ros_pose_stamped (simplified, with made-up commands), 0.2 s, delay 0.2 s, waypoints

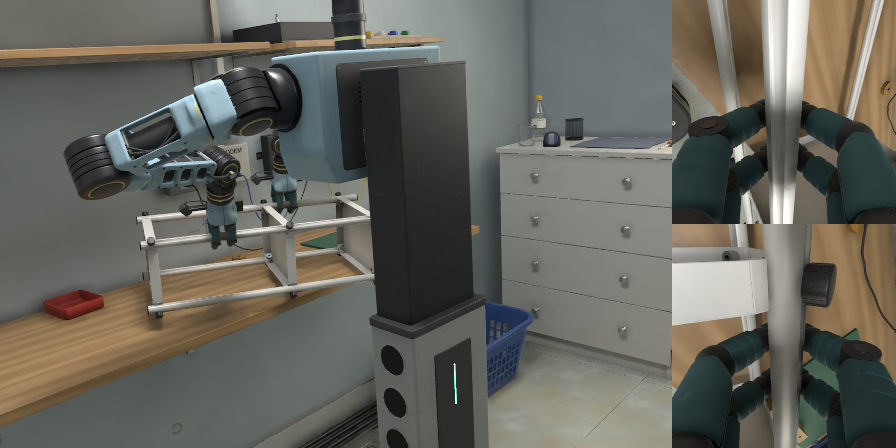R 578 -183 980, 34 -15 -93, 86 -36 37, 0, tips 19 -2 130, 19 6 131, -19 5 131, -19 -3 128. L 420 118 984, 46 -19 -87, 80 -34 50, 0, tips 18 3 130, 19 -5 131, -19 -4 130, -19 4 130. Base. Camera -851 846 1346, 74 -63 -23, -66 -75 -8
right_pose: {position: {x: 0.5775, y: -0.1826, z: 0.9804}, orientation: {x: 0.819, y: 0.542, z: 0.102, w: 0.158}}
right_gripper: {position: 0.0000}
right_thumb: {thumb_x: 0.0190, thumb_y: -0.0024, thumb_z: 0.1303}
right_index: {index_x: 0.0186, index_y: 0.0063, index_z: 0.1308}
right_middle: {middle_x: -0.0186, middle_y: 0.0050, middle_z: 0.1309}
right_ring: {ring_x: -0.0186, ring_y: -0.0032, ring_z: 0.1280}
left_pose: {position: {x: 0.4195, y: 0.1179, z: 0.9837}, orientation: {x: 0.807, y: 0.531, z: 0.145, w: 0.213}}
left_gripper: {position: 0.0000}
left_thumb: {thumb_x: 0.0181, thumb_y: 0.0031, thumb_z: 0.1299}
left_index: {index_x: 0.0186, index_y: -0.0053, index_z: 0.1307}
left_middle: {middle_x: -0.0186, middle_y: -0.0044, middle_z: 0.1301}
left_ring: {ring_x: -0.0186, ring_y: 0.0039, ring_z: 0.1297}
base: {forward: 0.0000, left: 0.0000, turn_left: 0.000}

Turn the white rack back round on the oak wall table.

right_pose: {position: {x: 0.6230, y: -0.1603, z: 0.9861}, orientation: {x: 0.750, y: 0.609, z: 0.162, w: 0.201}}
right_gripper: {position: 0.0009}
right_thumb: {thumb_x: 0.0183, thumb_y: 0.0275, thumb_z: 0.1079}
right_index: {index_x: 0.0186, index_y: -0.0360, index_z: 0.0916}
right_middle: {middle_x: -0.0186, middle_y: -0.0370, middle_z: 0.0898}
right_ring: {ring_x: -0.0186, ring_y: 0.0319, ring_z: 0.0963}
left_pose: {position: {x: 0.4081, y: 0.1030, z: 0.9878}, orientation: {x: 0.749, y: 0.608, z: 0.165, w: 0.207}}
left_thumb: {thumb_x: 0.0191, thumb_y: -0.0249, thumb_z: 0.1089}
left_index: {index_x: 0.0186, index_y: 0.0366, index_z: 0.0908}
left_middle: {middle_x: -0.0186, middle_y: 0.0367, middle_z: 0.0911}
left_ring: {ring_x: -0.0186, ring_y: -0.0349, ring_z: 0.0947}
base: {forward: -0.0002, left: -0.0001, turn_left: 0.000}
